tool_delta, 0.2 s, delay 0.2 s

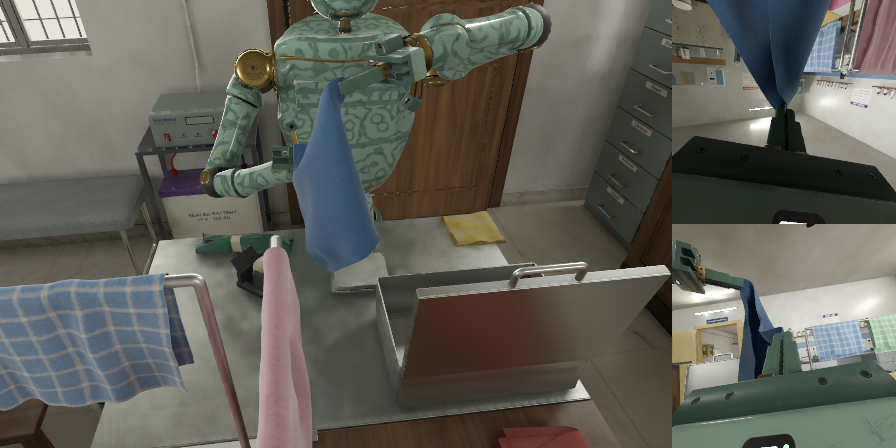R -93 416 806, 3 -58 -82, -100 -4 -1, 2. L 7 255 716, -83 15 -53, 51 -18 -84, 2. Base. Camera 769, -2 59 81, 100 3 0

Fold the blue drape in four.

R502499491520485518501 L522506481500493500501 B500500500
